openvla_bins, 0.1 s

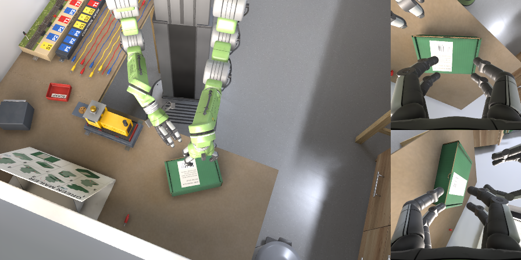R -91 44 1411, 51 81 28, 36 9 -93, 44, tips 18 -30 147, 18 30 147, -18 30 146, -18 -30 147. L 18 107 1341, -1 40 92, 97 -20 10, 66, tips 18 41 147, 18 -41 147, -18 -41 147, -18 41 147. Base. Camera 2281, 2 -38 -92

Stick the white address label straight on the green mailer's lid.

128 128 128 128 128 128 90 128 128 128 128 128 128 128 128 128 128 128 128 128 128 128 128 128 128 135 128 128 128 128 128 128 128 128 128 128 128 128 128 128 128
